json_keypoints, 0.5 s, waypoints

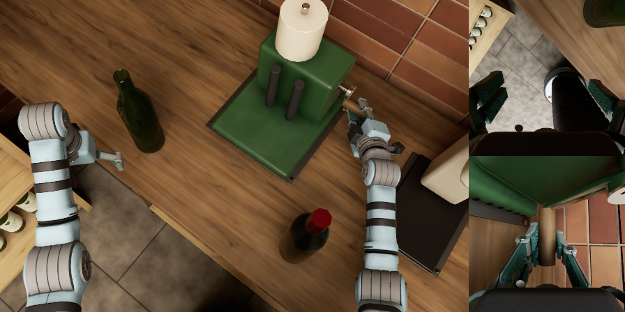R 660 -437 940, 89 -16 -43, 35 -35 87, 23. L 554 212 1005, 0 0 -100, 0 -100 0, 120. Camera 219 -52 1820, 37 -6 -93, -13 -99 1
{"right": {"points": [553.5, -417.8, 991.2, 652.9, -429.0, 921.5, 668.1, -444.1, 958.8]}, "left": {"points": [554.2, 212.0, 1125.0, 553.8, 142.0, 1005.0, 553.7, 282.0, 1005.0]}}

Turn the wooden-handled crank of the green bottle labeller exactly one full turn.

{"right": {"points": [531.5, -396.9, 988.2, 631.9, -407.4, 920.2, 646.0, -421.7, 955.0]}, "left": {"points": [553.0, 212.2, 1125.5, 552.9, 142.2, 1005.5, 552.8, 282.2, 1005.5]}}
